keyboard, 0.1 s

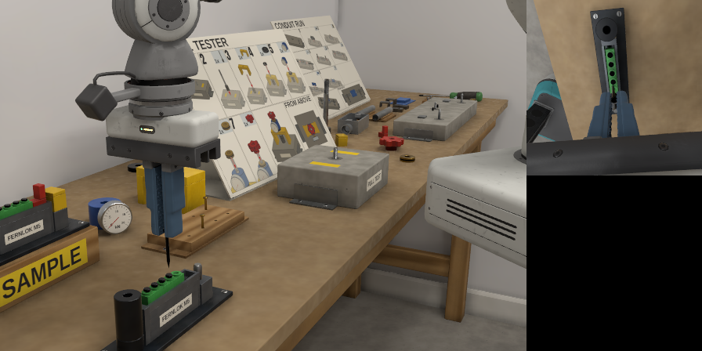R -101 245 661, 1 100 1, -88 1 47, 6. Camera 362, 0 28 96, 100 0 0

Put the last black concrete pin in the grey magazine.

> d3 f2 w4 i1 j1 x5
